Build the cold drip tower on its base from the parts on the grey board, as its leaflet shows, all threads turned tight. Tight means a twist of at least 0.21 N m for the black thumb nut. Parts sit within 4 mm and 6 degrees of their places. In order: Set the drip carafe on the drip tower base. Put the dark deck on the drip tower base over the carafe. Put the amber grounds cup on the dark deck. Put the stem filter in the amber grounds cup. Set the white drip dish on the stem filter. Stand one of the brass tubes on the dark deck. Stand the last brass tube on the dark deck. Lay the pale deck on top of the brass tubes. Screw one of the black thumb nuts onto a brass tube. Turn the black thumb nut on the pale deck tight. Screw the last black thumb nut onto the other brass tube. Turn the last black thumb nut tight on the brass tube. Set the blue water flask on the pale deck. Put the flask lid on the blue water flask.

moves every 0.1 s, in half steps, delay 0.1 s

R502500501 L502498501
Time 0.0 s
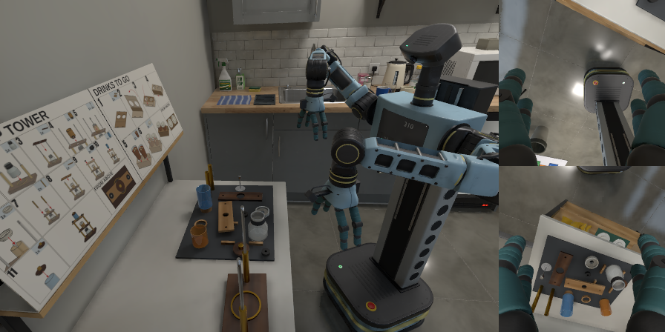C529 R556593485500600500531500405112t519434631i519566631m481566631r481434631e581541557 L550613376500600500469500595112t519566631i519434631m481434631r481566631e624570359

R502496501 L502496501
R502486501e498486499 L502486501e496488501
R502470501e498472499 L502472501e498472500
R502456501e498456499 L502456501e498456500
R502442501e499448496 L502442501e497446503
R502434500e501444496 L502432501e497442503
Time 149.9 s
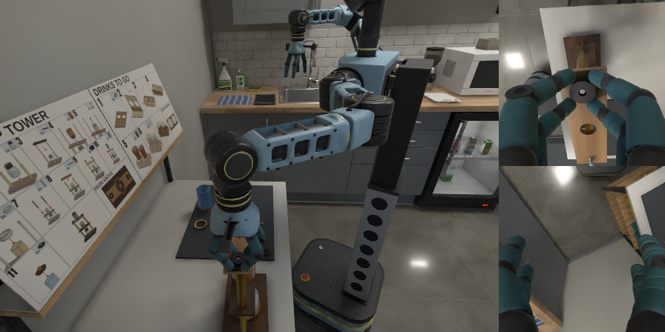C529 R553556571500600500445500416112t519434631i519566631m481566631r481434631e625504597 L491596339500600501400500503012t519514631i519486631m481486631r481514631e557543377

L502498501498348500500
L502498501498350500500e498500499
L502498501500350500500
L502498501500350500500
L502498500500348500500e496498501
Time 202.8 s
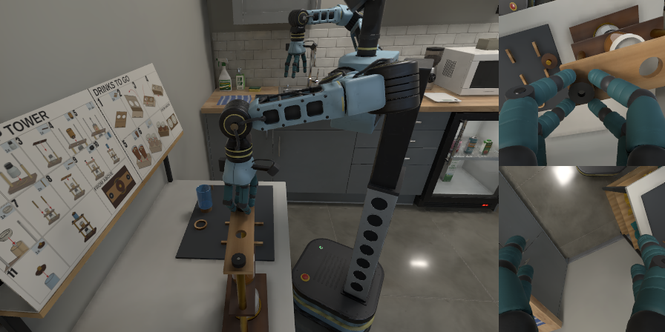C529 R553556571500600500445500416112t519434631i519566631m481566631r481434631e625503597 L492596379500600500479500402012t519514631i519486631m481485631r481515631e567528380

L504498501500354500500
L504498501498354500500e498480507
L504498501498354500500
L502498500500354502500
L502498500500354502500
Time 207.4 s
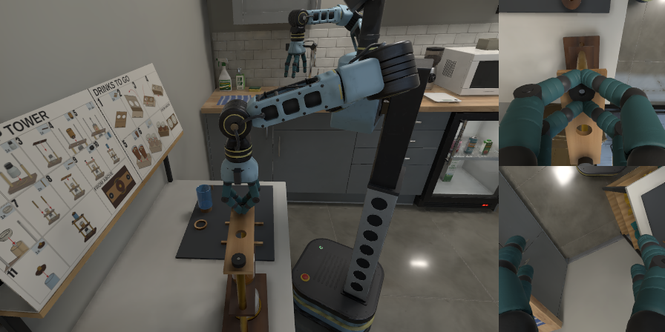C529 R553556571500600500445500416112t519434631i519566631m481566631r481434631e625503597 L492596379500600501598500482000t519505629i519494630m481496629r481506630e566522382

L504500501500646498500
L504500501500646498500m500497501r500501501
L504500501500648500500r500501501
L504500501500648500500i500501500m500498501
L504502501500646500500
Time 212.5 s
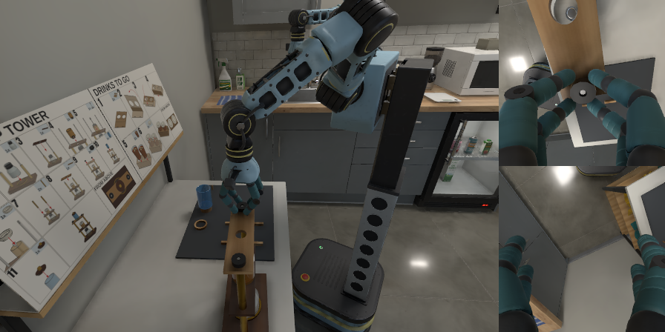C529 R553556571500600500445500416112t519434631i519566631m481566631r481434631e625503597 L492596379500600499403500525012t519514631i519486631m481486631r481514631e555501395

L502498501500558500500m500504500
L504500499500600502500t499500500i500501500m500501500r500499500
L504500499500630502500t500493497i500512495m500512495r500488495
L504500499500642500500t500485492i500524487m500524487r500476487
L502498501500646500500t500478488i500532479m500532479r500467478
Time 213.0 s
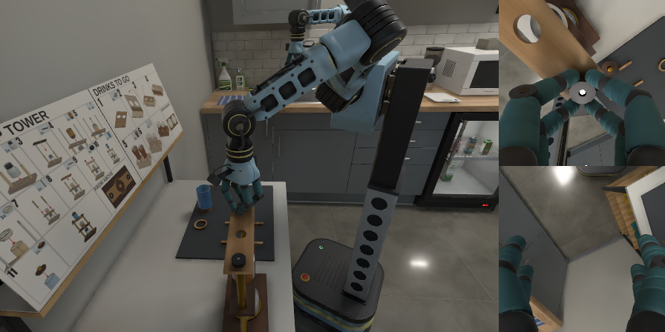C529 R553556571500600500445500416112t519434631i519566631m481566631r481434631e625503597 L492597379499600500434499575002t519509630i519491630m481492629r481509630e559505392

L502498501500646500500t500482490i500527482m500527482r500472481
L502496501500646500500t499486493i500522486m500521486r500478486
L504494501500646500500t499490495i500518489m500519488r500480488
L504496501500648500500t499492496i500516491m500516491r500483490
L504496501500648500500t499494497i500513493m500513493r500486492
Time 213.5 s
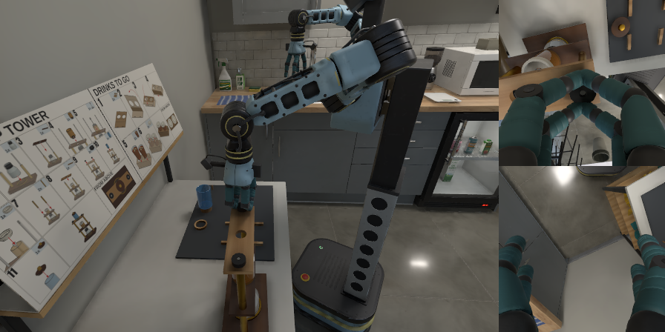C529 R553556571500600500445500416112t519434631i519566631m481566631r481434631e625503597 L492597378500600500535500594000t520503627i519498628m481498628r481503628e563514386

L504496501500646500500t499496499i500508496m500509496r500491495
L504496501502646500500t499499500i500505498m500505498r500494497
L504496501502646500500t499500501i500503499m500503499r500497499
L504498501500646500500t499501501i500501500m500501500r500499500
L504498501500646500500t499502501i500500501m500499500r500500501
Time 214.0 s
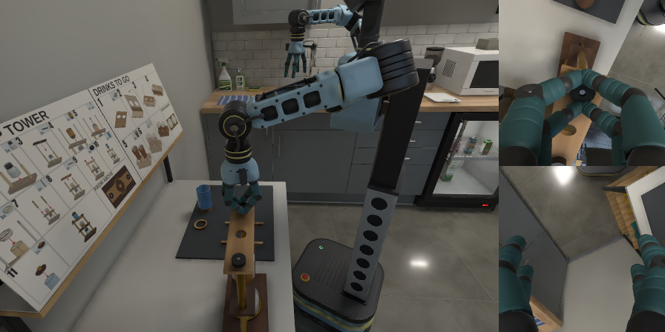C529 R553556571500600500445500416112t519434631i519566631m481566631r481434631e625503597 L491597379501600501599499512000t520504629i519496629m481496629r481504629e565521382

L504498501500648500500t499502501i500499500m500499500r500501500
L504500501500648500500t499503501i500499500m500498500r500501500
L504500501500648500500i500499500m500498501r500502500
L504500501500646500500r500502501
L504500501500646500500t499502501i500499500m500497501
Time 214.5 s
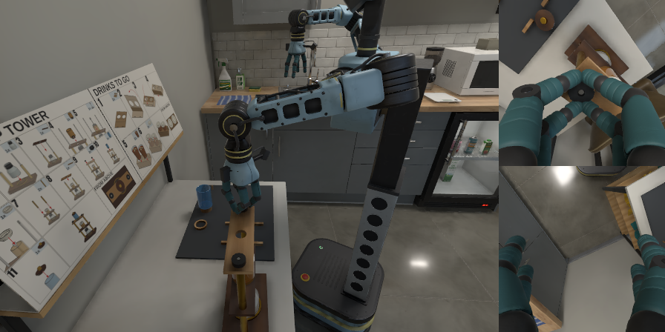C529 R553556571500600500445500416112t519434631i519566631m481566631r481434631e625503597 L492597379501600500557500418000t519507630i519493630m481495629r481505629e566526380

L504500501500646500500i500499501r500502501
L504500501500648500500
L504500501500648500500
L504500501500646500500
L504500501500646500500
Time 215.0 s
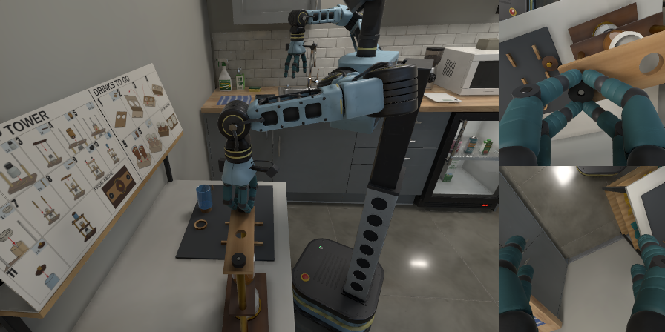C529 R553556571500600500445500416112t519434631i519566631m481566631r481434631e625503597 L491597379501600500454500411000t519508630i519492631m481495629r481507630e567530379

L504500501500638500500
L504500501500600500500r500501500
Lt500501500m500497501
hold
hold
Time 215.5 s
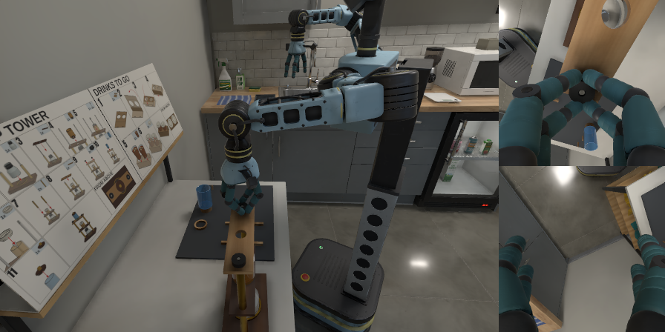C529 R553556571500600500445500416112t519434631i519566631m481566631r481434631e625503597 L492597379501600499406500467000t519508630i519492631m481494629r481508630e567532379

hold
L504500499500500502500t500499500i500501500m500500501r500499500
Li500503499m500501500r500497499
Lt500498500m500502500
L504500499500496500500t500499500i500502499m500501500r500498499
L504500499500492500500t500502500i500498500m500497500r500501500
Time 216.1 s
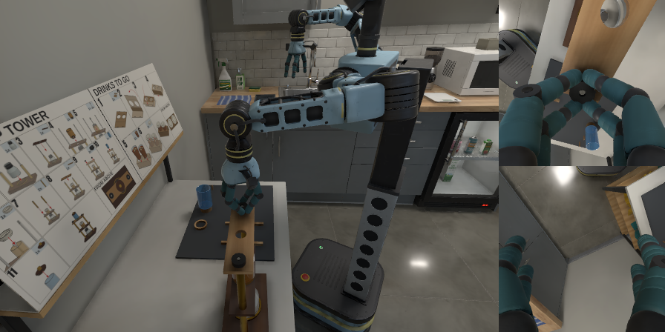C529 R553556571500600500445500416112t519434631i519566631m481566631r481434631e625503597 L492597379500600499405500468000t519508631i519493631m481494630r481508630e568532379

L504500499500464500500t500505501i500495501m500494501r500505501
L502500500500420500500t500506501i500493501m500493501r500506501
L502498500500382500500t500505500i500493500m500493501r500506501
L502498500498362500500i500496500r500505501e497486503
L502498500498356500500m500498500
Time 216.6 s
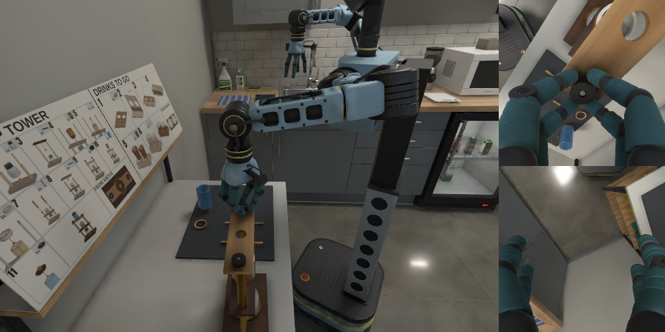C529 R553556571500600500445500416112t519434631i519566631m481566631r481434631e625503597 L492597379500600499424500434010t519513631i519487631m481488631r481513631e567531379

L502498501500354500500r500501500
L502498501500354500500r500499500
L504498501500354500500
L504498501500354500500
L504498501500354500500
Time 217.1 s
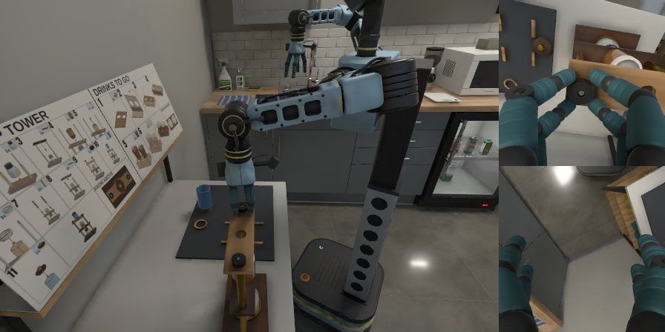C529 R553556571500600500445500416112t519434631i519566631m481566631r481434631e625503597 L492597379501600500522499402013t519514631i519486631m481486631r481514631e566527380

L502498500500354500500
L502498500500354500500e498482507
L502498501500352502500
L504498501499352502500
L504498501500354500500
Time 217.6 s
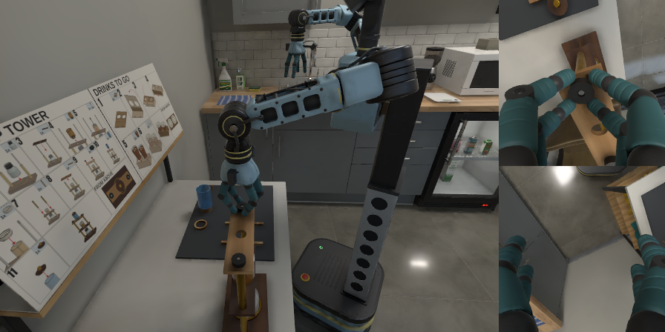C529 R553556571500600500445500416112t519434631i519566631m481566631r481434631e625503597 L492597379501600501596499473013t519515631i519486631m481486631r481514631e565523381

L504498501500354500500
L502498500500354500500
L502498500498354500500
L502498501499354502500
L502498501500354502500
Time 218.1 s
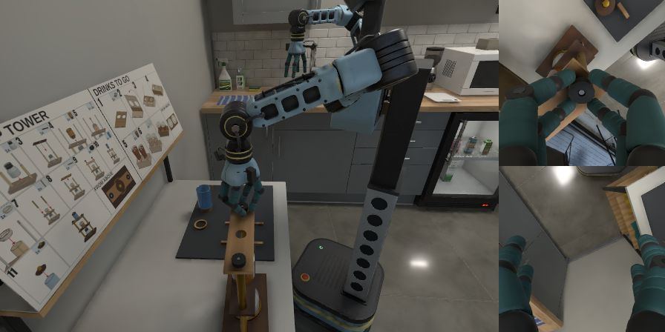C529 R553556571500600500445500416112t519434631i519566631m481566631r481434631e625503597 L492597379500600501568499573013t519515631i519486631m481486631r481514631e564517384

L504498501500354502500
L504496499500352500500
L504496501500354500500
L502498501500354500500
L502498501498354500500
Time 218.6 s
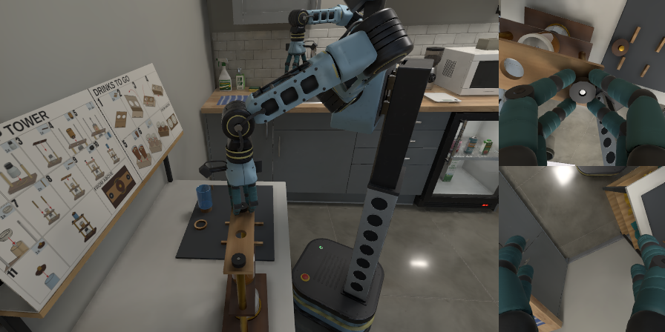C529 R553556571500600500445500416112t519434631i519566631m481566631r481434631e625503597 L492597379499600500467499594013t519515631i519486631m481486631r481514631e561509389

L502498501498354500500
L504498501498380500500
L504498501500426500500
L504498499
L502498500500490500500
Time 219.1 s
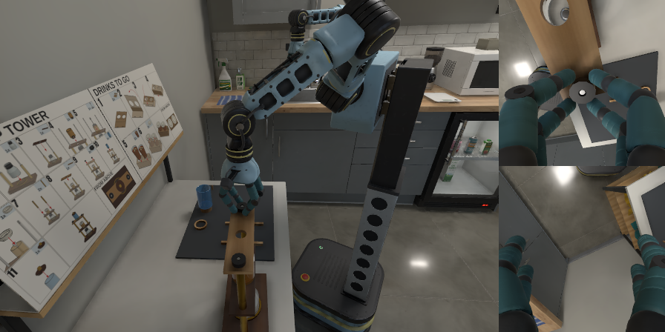C529 R553556571500600500445500416112t519434631i519566631m481566631r481434631e625503597 L492597379500600499405500530013t519515631i519486631m481486631r481514631e556502395

hold
hold
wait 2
L504498499
L504498499500504502500t500496500i500505500m500504500r500496500
L504498499500508502500
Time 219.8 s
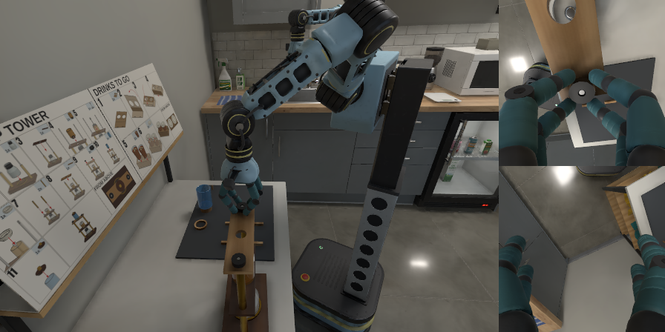C529 R553556571500600500445500416112t519434631i519566631m481566631r481434631e625503597 L492597379500600499403500525013t519515631i519486631m481486631r481514631e555502395

L504498501500536500500t500496500m500504500
L504498501500580500500t500497499i500505498m500506498r500493497
L504500501500618500500t500490496i500516493m500516493r500482492
L504500499500638500500t500487494i500520490m500520490r500478489
L502498500500646500500m500517491r500481490
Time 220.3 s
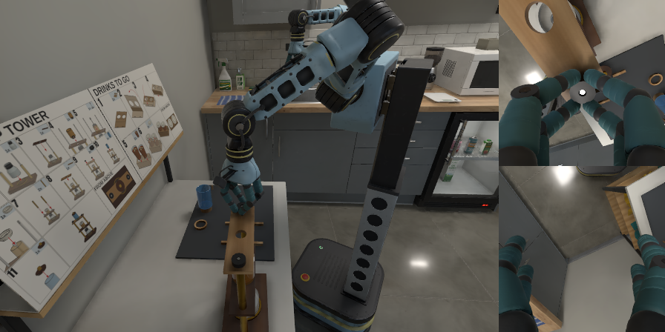C529 R553556571500600500445500416112t519434631i519566631m481566631r481434631e625503597 L492597379499600500420500560000t519509630i519492630m481493630r481508630e558505392

L502498501500648500500t499492496i500514493m500513493r500485492
L502498501500648500500t499497499i500509496m500510496r500488495
L504496501500646500500t499499500i500506497m500504498r500494497
L504496501500646500500t499501501i500503499m500502500r500496499
L504498501500646500500t499501501i500501499m500501500r500498499
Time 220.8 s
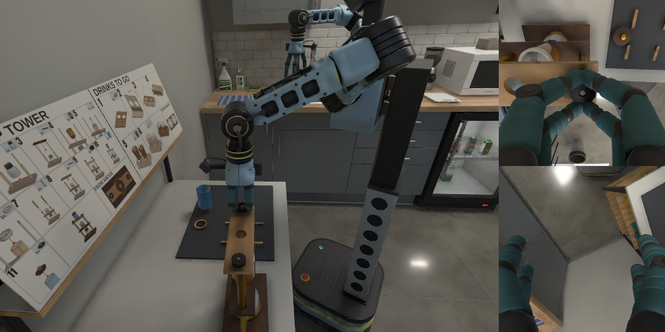C529 R553556571500600500445500416112t519434631i519566631m481566631r481434631e625503597 L492597379499600500515500599000t519505629i519495629m481496628r481505630e563513386

L504498501502648500500t499502501i500501500m500499501r500499500
L504498501502648500500i500499500m500499501r500500499
L504500501500648500500m500498501
L504500501500646500500t499502501r500501500
L504500501500646500500t500503501
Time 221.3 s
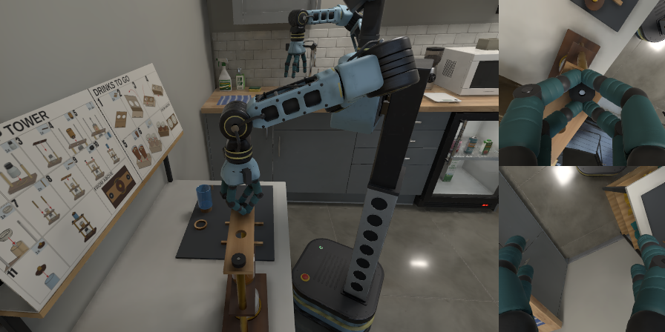C529 R553556571500600500445500416112t519434631i519566631m481566631r481434631e625503597 L492597379500600501595500532000t519506629i519493630m481495630r481507630e565521382

L504500501500648500500i500500501m500498500
L502500501500648500500
L502500501500648500500m500498501r500501501
L502500501500646500500r500499500
L504500501500646500500i500500499r500501500
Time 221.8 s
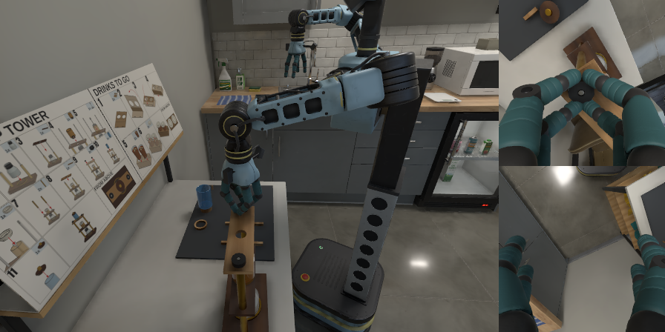C529 R553556571500600500445500416112t519434631i519566631m481566631r481434631e625503597 L492597379501600500572500431000t519508630i519492631m481494629r481507630e566526380

L504500501500646500500m500498501
L504500501500648500500
L504500501500648500500
L504500501498648500500t499499500i500504499m500501500r500495499
L504498501498648500500t499498499i500505498m500502499r500493498
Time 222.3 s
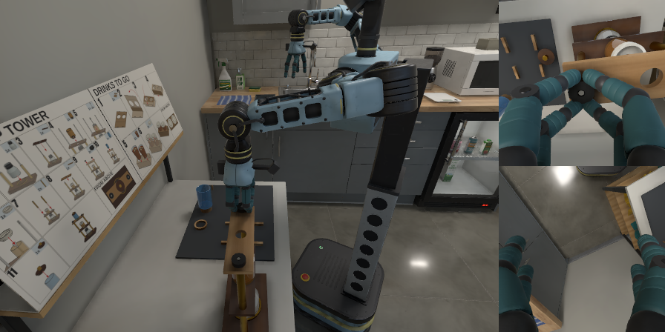C529 R553556571500600500445500416112t519434631i519566631m481566631r481434631e625503597 L491597379501600500473500404001t519508630i519491630m481494630r481509631e567530379

L504498501500648500500t500497499i500506498m500503499r500493498
L504500501500620500500t500498499i500503499m500501499r500497498
L504500501500574500500t500499500i500502500m500500499r500498499
Li500501500m500499500r500499499
Lt500500501
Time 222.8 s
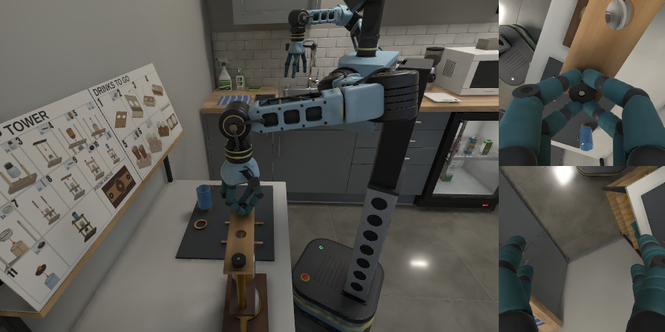C529 R553556571500600500445500416112t519434631i519566631m481566631r481434631e625503597 L492597379500600499406500465000t519508630i519493630m481494629r481508631e568532379

L504498499i500500499r500499500
Li500499500m500498501r500499500
Lt500501500
L504498499500494500500t500502500i500499501m500497501r500501500
L504500499500482500500t500504500i500496501m500494501r500503500
L504500501500442500500t500505500i500494500m500493501r500505500
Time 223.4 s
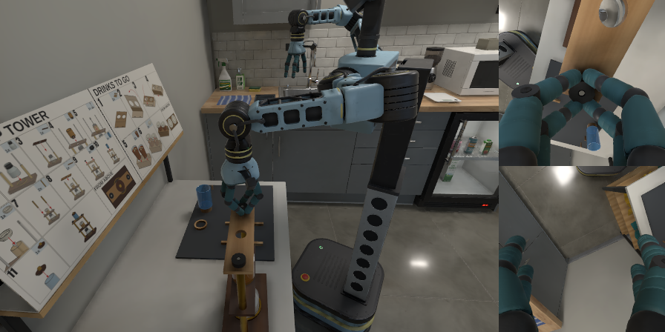C529 R553556571500600500445500416112t519434631i519566631m481566631r481434631e625503597 L492597379500600499405500468001t519509631i519492630m481493630r481509631e568533379

L504500499500400500500t500505500i500494500m500493501r500505500
L504498499498370500500t500503500m500495501r500505500e499488502
L502498500498358500500i500499500m500498500
L502498501499354502500
L502498501500354502500r500500501
